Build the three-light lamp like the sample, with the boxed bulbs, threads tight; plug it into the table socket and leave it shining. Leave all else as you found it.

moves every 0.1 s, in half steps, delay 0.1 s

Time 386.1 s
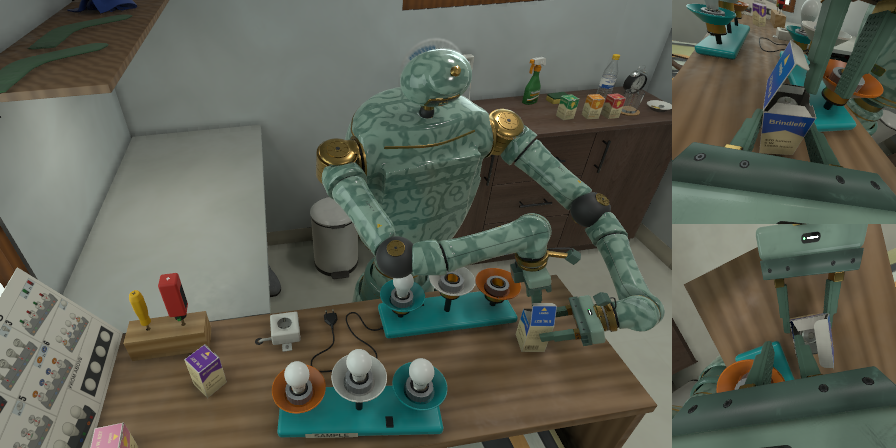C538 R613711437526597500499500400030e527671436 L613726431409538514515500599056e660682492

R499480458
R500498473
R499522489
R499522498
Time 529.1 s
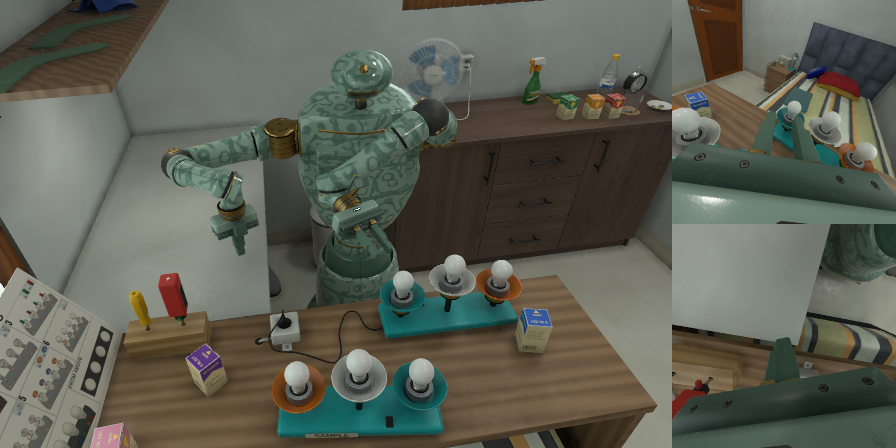C538 R428704480499600500584500554000e380664531 L519670437550526417415499448024e552621508

B504495526
B506492542
B508491555
B509490564
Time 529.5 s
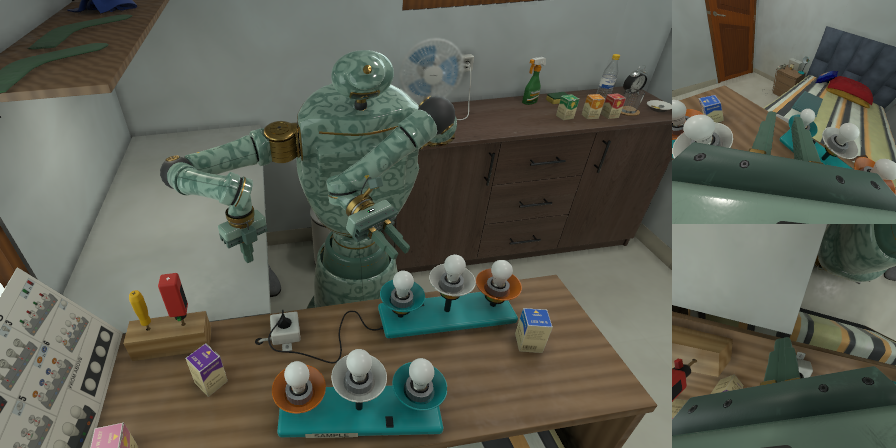C538 R439704468500600500577500564000e386664514 L535670436559526424421499438024e559621511

B509489568
B510488568
B509489565
B508490557
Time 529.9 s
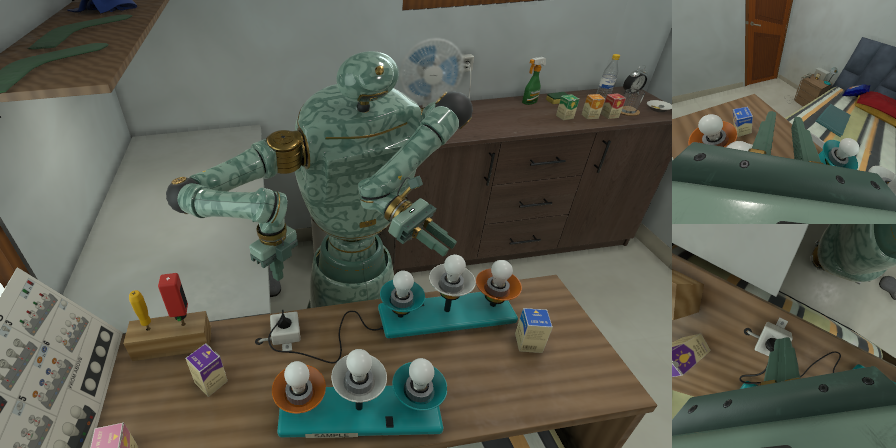C538 R462704452500600500562500578000e400664486 L562670440574526438435499424024e570621518

B506492546
B504495531
B502498515
hold
